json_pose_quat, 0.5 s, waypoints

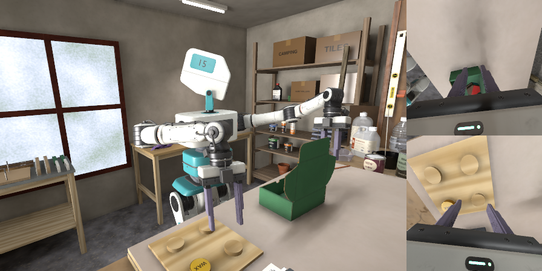R 605 -346 126, 19 -6 -98, 32 95 0, 74. L 610 221 203, 13 -21 -97, 99 -2 14, 38. Base. Camera 1022 -702 502, -80 55 -22, 57 82 -3
{"right": {"position": [0.605, -0.346, 0.126], "rotation": [0.101, 0.161, 0.982, -0.016], "gripper": 0.074}, "left": {"position": [0.610, 0.221, 0.203], "rotation": [0.122, 0.715, 0.688, -0.023], "gripper": 0.038}, "base": [0.000, 0.000, 0.000]}

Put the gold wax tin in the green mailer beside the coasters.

{"right": {"position": [0.631, -0.461, 0.110], "rotation": [0.103, 0.141, 0.984, -0.015]}}
